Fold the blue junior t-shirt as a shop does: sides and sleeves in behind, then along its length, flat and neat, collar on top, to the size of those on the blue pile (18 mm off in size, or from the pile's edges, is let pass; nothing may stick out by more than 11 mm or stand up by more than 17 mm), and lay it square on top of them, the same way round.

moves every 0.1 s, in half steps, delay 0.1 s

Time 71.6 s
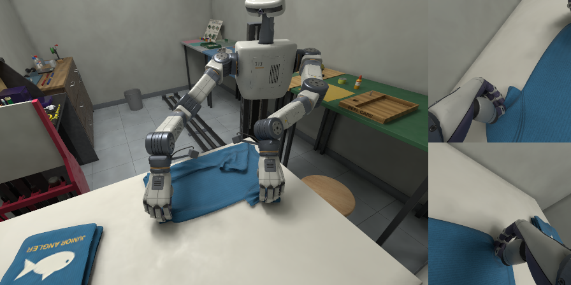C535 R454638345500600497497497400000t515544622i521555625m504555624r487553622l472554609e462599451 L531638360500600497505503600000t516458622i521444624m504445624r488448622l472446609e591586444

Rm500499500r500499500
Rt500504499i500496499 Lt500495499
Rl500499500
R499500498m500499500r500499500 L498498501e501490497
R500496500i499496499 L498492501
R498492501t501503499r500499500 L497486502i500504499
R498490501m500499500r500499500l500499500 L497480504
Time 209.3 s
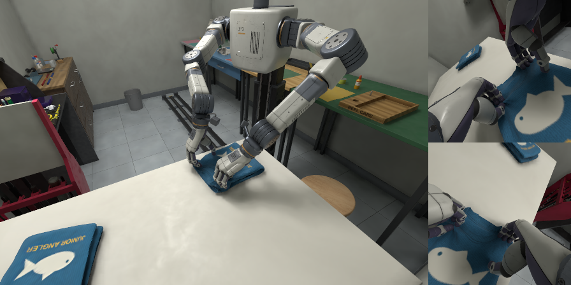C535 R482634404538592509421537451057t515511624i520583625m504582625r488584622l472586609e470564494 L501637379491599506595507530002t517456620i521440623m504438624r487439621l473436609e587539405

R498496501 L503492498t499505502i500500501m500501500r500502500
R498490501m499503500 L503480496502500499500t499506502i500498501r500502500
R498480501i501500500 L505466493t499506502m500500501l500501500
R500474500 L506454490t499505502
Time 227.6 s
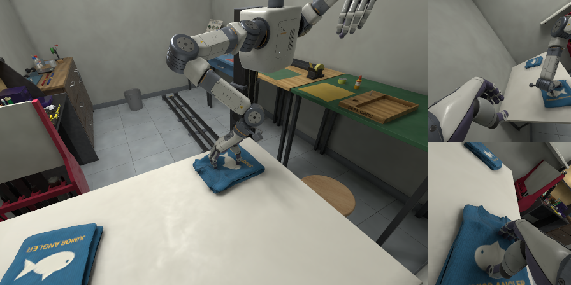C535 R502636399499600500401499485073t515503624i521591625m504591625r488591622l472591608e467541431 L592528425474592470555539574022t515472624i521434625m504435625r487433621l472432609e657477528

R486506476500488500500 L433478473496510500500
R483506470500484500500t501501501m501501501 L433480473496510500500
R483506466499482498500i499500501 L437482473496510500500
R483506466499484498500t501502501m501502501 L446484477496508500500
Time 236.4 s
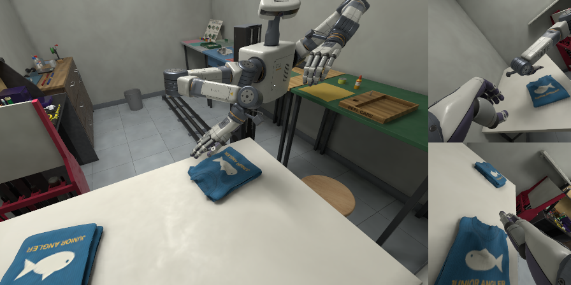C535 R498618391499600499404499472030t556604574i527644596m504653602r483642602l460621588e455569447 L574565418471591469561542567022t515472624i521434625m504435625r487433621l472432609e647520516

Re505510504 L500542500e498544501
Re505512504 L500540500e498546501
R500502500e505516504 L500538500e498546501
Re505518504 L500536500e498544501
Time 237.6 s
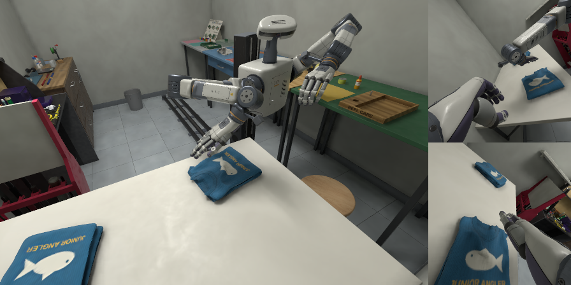C535 R498618391499600499404499472030t556604574i527644596m504653602r483642601l461621588e457575449 L574583418471591469561542567022t515472624i521434625m504435625r487433621l472432609e646540517

hold
hold
R508508498500500504500e510488492
R515518498499502510500e520478482
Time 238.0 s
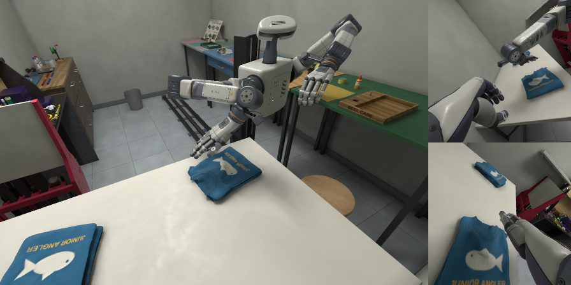C535 R498619391499600499404499472030t556604574i527644596m504653602r483642601l461621588e457575449 L574583418471591469561542567022t515472624i521434625m504435625r487433621l472432609e646540517

R524528498499504514500e528480468 L500500500
R526532497496504518500e534480463
R528536496497504520500e542478456
R529538495497504523500e549474452
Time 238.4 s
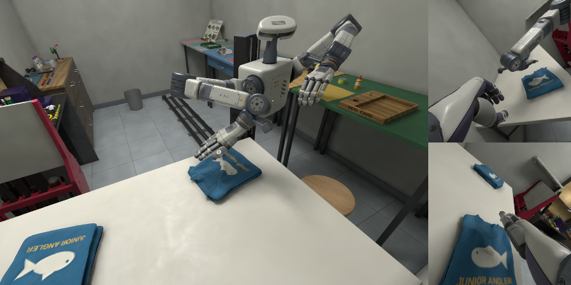C535 R502623391489599498404489474030t556604574i527644596m504653602r483642601l461621588e462572444 L574583418471591469561542567022t515472624i521434625m504435625r487433621l472432609e646540517

R532542496497504523500e558474447
R532546496495504524500e564476446
R528550496495504524500e575474445
R526552497496506525500e588468444
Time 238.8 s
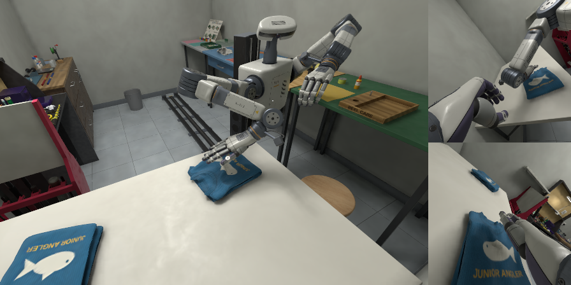C535 R507631390474597496406474477030t556604574i527644596m504653602r483642601l461621587e472567435 L574583418471591469561542567022t515472624i521434625m504435625r487433621l472432609e646540517

R524554498498506524500e598466445
R524554498497504523500e602472450
R518552499499502514500e587480463
R512550500e570484474
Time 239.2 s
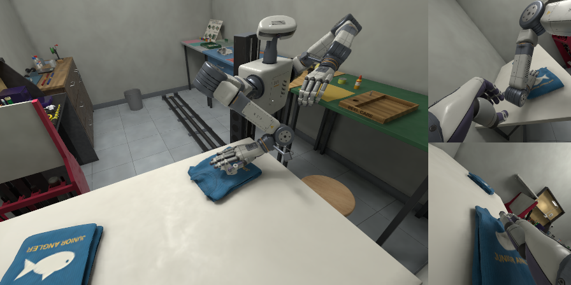C535 R511641389459591494411459481030t556604574i527644596m504653602r483642601l461621587e490561425 L574583418471591469561542567022t515472624i521434625m504435625r487433621l472432609e646540517

R506544499e557486484
R504542500e551490485
R503536498e538500486
R502530499r500499500
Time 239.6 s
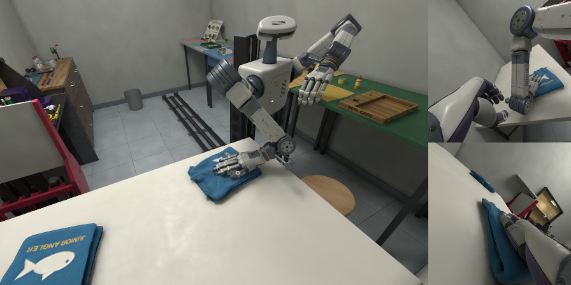C535 R512649389458591495411458481030t556604574i527644596m504653602r483642601l461622587e502558420 L574583418471591469561542567022t515472624i521434625m504435625r487433621l472432609e646540517

R496518493500496500500r500503496
R490508487500492500500
R485504481500488500500r500504494
R483502477500486500500r500504494
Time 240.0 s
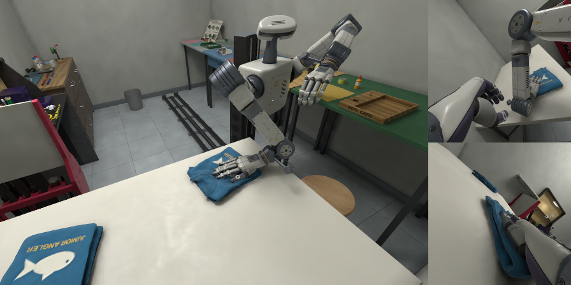C535 R512652387458590493412457478030t555604574i527644596m504653602r483642601l461622587e504559419 L574583418471591469561542567022t515472624i521434625m504435625r487433621l472432609e646540516

R484502475499486498500r500501498
R483500473499486498500r500501497l499503497
R483502473499486498500r500501496
R480502472500484500500
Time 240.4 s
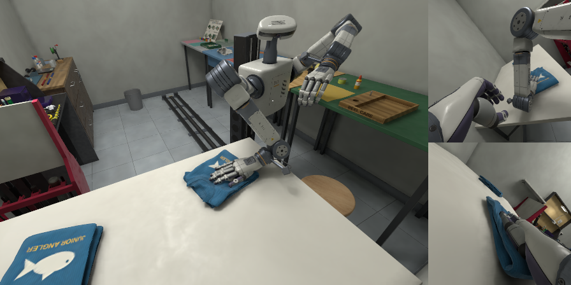C535 R508652383459591489414458471030t555604574i527644596m504653602r482642601l460623585e501559420 L574583418471591469561542567022t515472624i521434625m504435625r487433621l472432609e646540516

R480502472502484499500r500503492l500499500e469506510
R480500472500484500500r500504493e467508511
R485502481r500500501l500499501e477506508
R492502490500494500500r500499504
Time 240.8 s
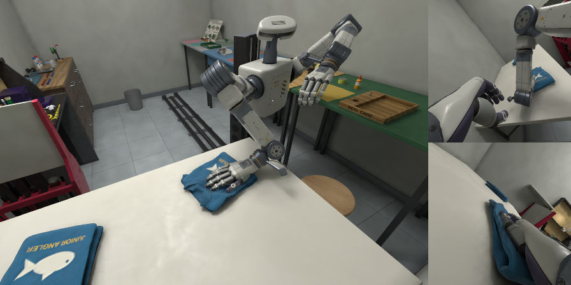C535 R505652377460591486418458462030t555604574i527644596m504653602r482646592l460623585e496560422 L574583418471591469561542567022t515472624i521434625m504435625r487433621l472432609e646540517

hold
Rr500498503
R500500500r500500501
hold
hold
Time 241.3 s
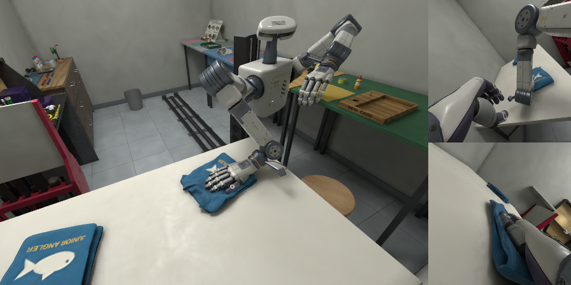C535 R504652377460591485418458461030t555604574i527644596m504653602r482645597l460623585e495560422 L574583418471591469561542567022t515472624i521434625m504435625r487433621l472432609e646540517

hold
Rt499500500
hold
Rt498501500
Rt498501500
Rt497501500
hold
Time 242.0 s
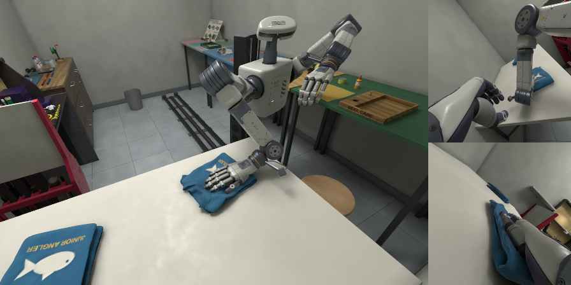C535 R504652377460591485418458461029t553605574i527644596m504653602r482645597l460623585e496560422 L574583418471591469561542567022t515472624i521434625m504435625r487433621l472432609e646540517

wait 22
R500504500
R499506498
R493506492500496500500
R489504485500492500500
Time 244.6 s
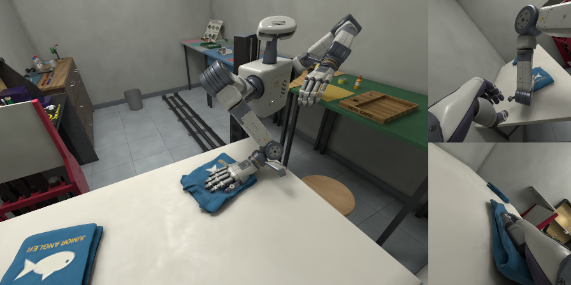C535 R504653377460591485418458461029t551605574i527644596m504653602r482645597l460623585e496560422 L574583418471591469561542567022t515472624i521434625m504435625r487433621l472432609e646540517

R485504481500488500500
R483502477500486500500t500500501i500499501
R481502474502486499500r500499500
R480502472501484497500
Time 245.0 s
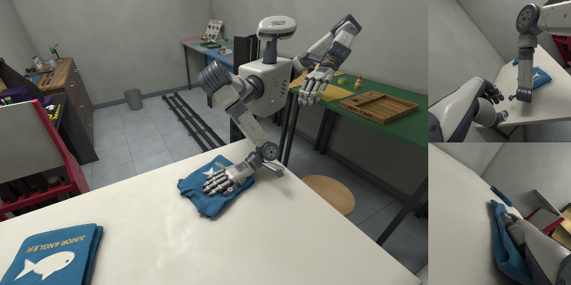C535 R502653373461590482422457455028t552605574i527644597m504653602r482645597l460623585e494560423 L574583418471591469561542567022t515472624i521434625m504435625r487433621l472432609e646540517

R478502473499484498500
R477502471500484500500t500499500
R476502470500484500500t501499500e490492510
R475502468502482499500
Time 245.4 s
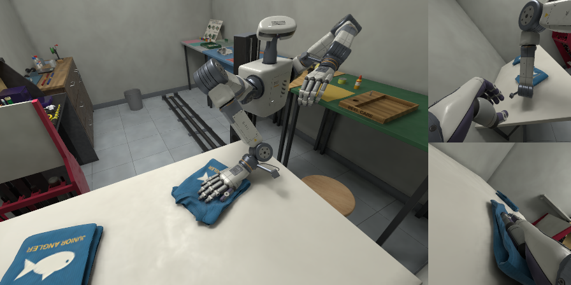C535 R498653368464591478426458447028t551605575i526643597m504653602r482645597l460623585e490559425 L574583418471591469561542567022t515472624i521434625m504435625r487433621l472432609e646540517

R475502468500482500500
R474502466500480500500t499500500r501500501
R474504466500480500500t498501500
R473502467501482497500r500500501
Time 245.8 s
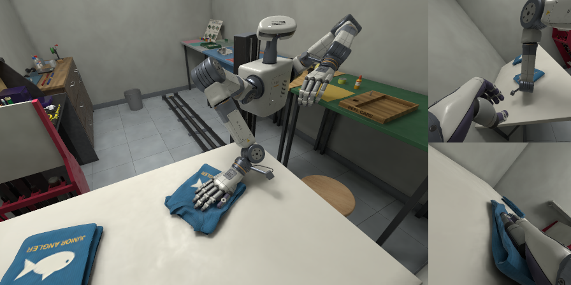C535 R493653361466590474433457439029t552604575i526643597m504653602r482645597l460623585e488558427 L574583418471591469561542567022t515472624i521434625m504435625r487433621l472432609e646540517

R481502478502488499500
Rt500500499
R498502497500498500500
Ri501500501
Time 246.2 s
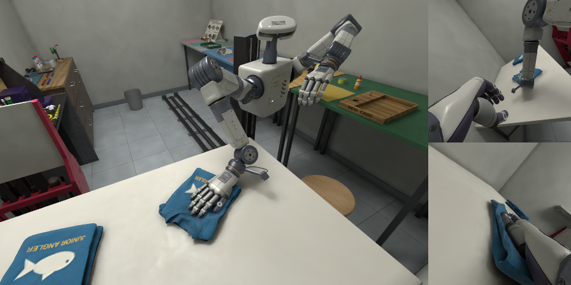C535 R490653358468591472438458434028t551605574i526643597m504653602r482645597l460623585e486557429 L574583418471591469561542567022t515472624i521434625m504435625r487433621l472432609e646540517

Rt499500500r500499500
R500502500t500500501
hold
hold
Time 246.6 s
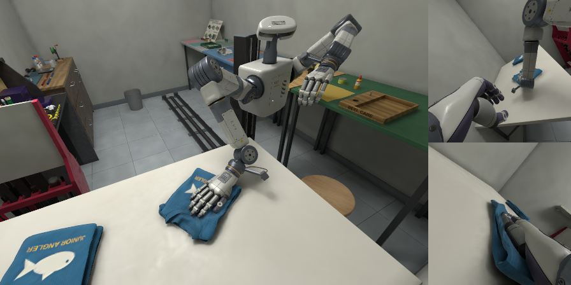C535 R490653358469591471438458434029t551605574i527644597m504653602r482645597l460623585e486558429 L574583418471591469561542567022t515472624i521434625m504435625r487433621l472432609e646540517

R489502485502492499500e501496502
R478502473502486499500i500499500e497492506
R470502462500480500500i500500499e490496508
R468504463500478500500e487500510
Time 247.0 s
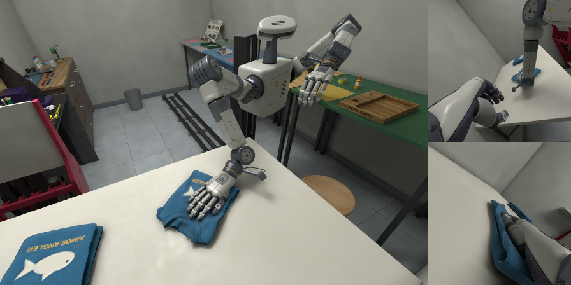C535 R488653355470591470442458431028t551605574i527643598m504653602r482645597l460623585e486557430 L574583418471591469561542567022t515472624i521434625m504435625r487433621l472432609e646540517

R468504463502478499500i500500499
R468504463502478499500i501500499
R467504461502480499500i501500498
R468504458501480497500i501500497
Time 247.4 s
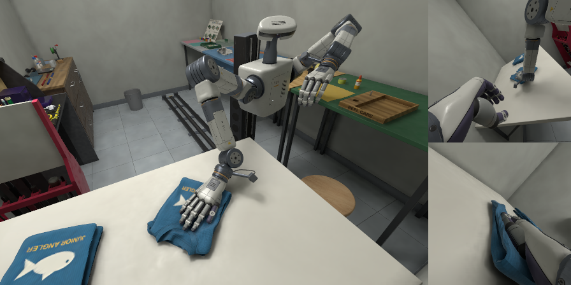C535 R482653348475591466452458423028t551605574i526642599m504653602r482645597l460623585e483557431 L574583418471591469561542567022t515472624i521434625m504435625r487433621l472432609e646540517

R468504458501478497500e482512505
R466504459500478500500i501502494e481516504
R467504461500478500500e481518504
R466502459500478500500i501503496r500500501
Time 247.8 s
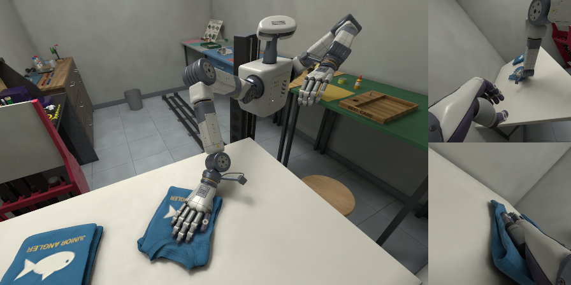C535 R477653340480591463463458417028t551605574i527644594m504653602r482645597l460623585e480559433 L574583418471591469561542567022t515472624i521434625m504435625r487433621l472432609e646540517

R466502459502478499500i500503498
R464502460502480499500i500502500
R467502461500480500500i499497505
R467502461499480498500i499497505
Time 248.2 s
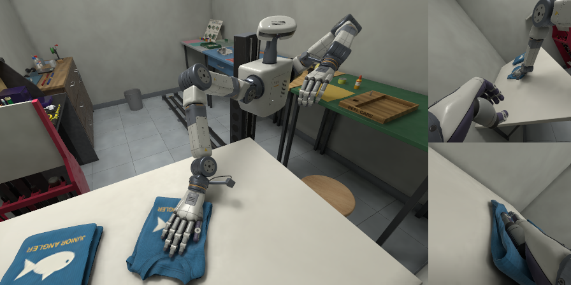C535 R470653333485591461475458413030t551605574i528647591m504653602r482645597l460623585e475564433 L574583418471591469561542567022t515472624i521434625m504435625r487433621l472432609e646540517

R467502461499480498500i499497504
R467502461500480500500i500499502
R468502463500480500500r501500500
R471502464500482500500i500499502
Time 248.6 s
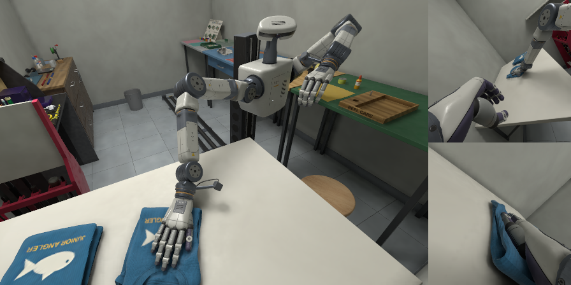C535 R465653325491591459487458410029t551605574i527644596m504653602r482645597l460623585e470572435 L574583418471591469561542567022t515472624i521434625m504435625r487433621l472432609e646540517

R471504464502482499500
R469504465500482500500
R470504466500482500500i500500499r500499501
R473504464500484500500
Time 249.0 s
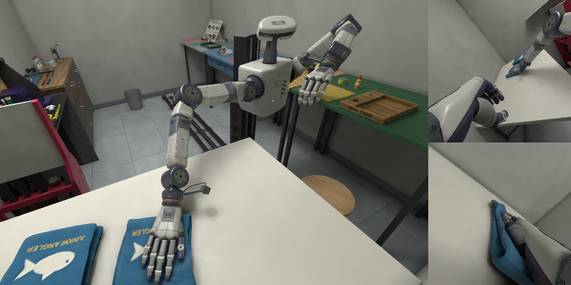C535 R459653319496591458498458409029t551605574i527644597m504653602r483645597l460623585e466583434 L574583418471591469561542567022t515472624i521434625m504435625r487433621l472432609e646540517

R476502465
R479502466500496500500i500501498
R481504470i500501498
R481502470i500501498r499500500
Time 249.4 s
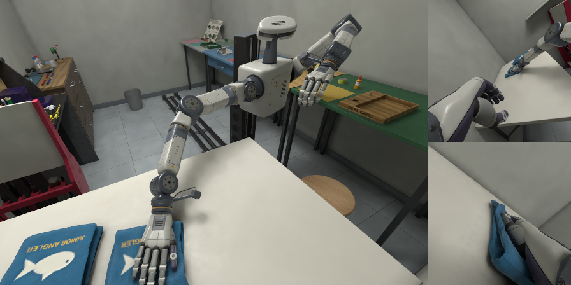C535 R455653313498591458504458409028t551605574i527643598m504653602r483645598l460623585e466594432 L574583418471591469561542567022t515472624i521434625m504435625r487433621l472432609e646540517

R480500472500500500500i500501497e520578482
R480504477i500501496e528570475
R489506484502502499500i500503494
R498506492i500504492
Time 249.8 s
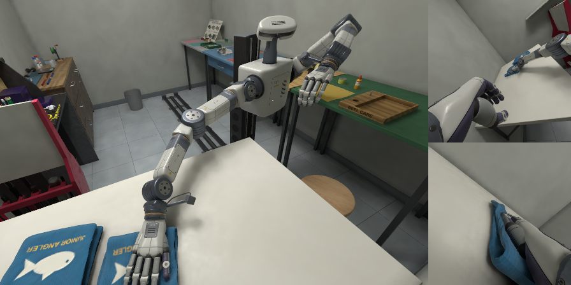C535 R452653308499591457504458410028t551605574i527644597m504653602r482645598l460623585e470607428 L574583418471591469561542567022t515472624i521434625m504435625r487433621l472432609e646540517

Ri500502496
R500502500500500500500i500499501
Ri500498504
Ri500498504r500499500
